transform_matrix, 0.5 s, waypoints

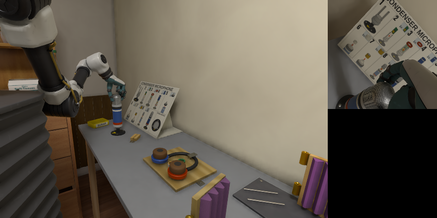R 556 -264 201, 0 0 -100, 73 -68 0, 40, tips 9 19 124, 25 73 125, 5 74 125, -10 43 56, -22 42 50. Base. Camera -410 -451 402, 96 -7 -26, -7 -100 2
matrix: 0.684 0.729 -0.003 0.556 0.729 -0.684 -0.004 -0.264 -0.005 0.000 -1.000 0.201; gripper: 0.040; thumb: 0.009 0.019 0.124; index: 0.025 0.073 0.125; middle: 0.005 0.074 0.125; ring: -0.010 0.043 0.056; little: -0.022 0.042 0.050
base: 0.000 0.000 0.000

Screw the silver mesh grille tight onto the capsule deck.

matrix: 0.918 0.396 -0.003 0.555 0.396 -0.918 -0.001 -0.265 -0.003 0.000 -1.000 0.201; gripper: 0.023; thumb: 0.025 0.064 0.105; index: 0.021 0.050 0.118; middle: 0.005 0.051 0.116; ring: -0.011 0.043 0.056; little: -0.021 0.042 0.051
